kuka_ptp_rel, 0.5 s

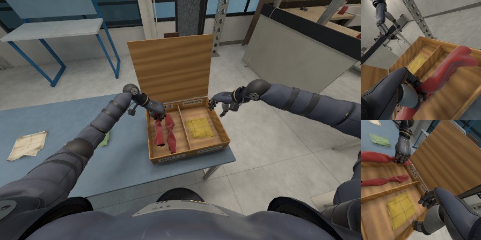R joints 77 60 -88 112 73 -48 13, 516 -185 243, 0 0 -100, 72 69 0, 44, tips 15 17 124, 21 76 126, 4 76 125, -12 77 121, -28 79 109. L joints 41 28 -40 81 76 -82 -61, 536 124 145, 0 1 -100, 2 100 1, 1, tips 16 -37 124, 21 -52 126, 4 -53 125, -13 -47 121, -27 -49 110. Torso joints 835. Base. Head 0 54. Camera 123 0 716, 58 0 -81, 0 -100 0

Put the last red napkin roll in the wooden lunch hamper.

R: GRIP(43.6)
L: PTP_REL {A1 -1.21, A2 -1.10, A3 -1.72, A4 -2.98, A5 -2.31, A6 1.89, A7 -1.78}
L: GRIP(0.0)
